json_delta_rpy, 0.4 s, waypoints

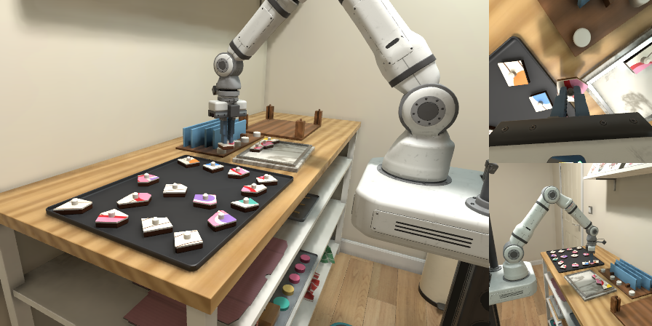R 588 3 958, 0 0 -100, -49 -87 0, 11. Base. Camera 107 847 1200, 42 -85 -31, -89 -45 4

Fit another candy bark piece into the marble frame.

{"arm": {"position": {"x": -35.7, "y": -64.7, "z": -0.5}, "rotation": {"roll": -0.1, "pitch": 0.1, "yaw": -34.2}, "grip": 0.00}, "base": {"forward": -0.2, "left": 0.0, "turn_left": 0.0}}
